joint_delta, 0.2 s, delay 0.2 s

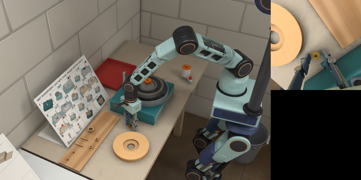R joints -43 52 -23 99 32 35 -58, 489 222 803, 1 0 -100, 87 -50 1, 42. Torso joints 381. Base. Camera 90 1328 2032, 25 -72 -64, -95 -33 1

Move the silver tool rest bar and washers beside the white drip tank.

R494482492507494511508501 B500500500
